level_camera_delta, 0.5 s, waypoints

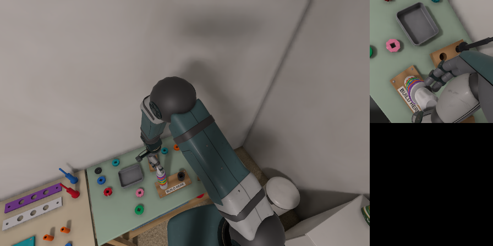R -124 818 374, 39 80 -47, -51 61 61, 45, tips 15 17 124, 24 77 125, 6 77 125. Base. Camera 1055, 0 78 63, 100 0 0

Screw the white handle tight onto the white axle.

R500500496500365500500t500500500i500500500m500500500 B500500500
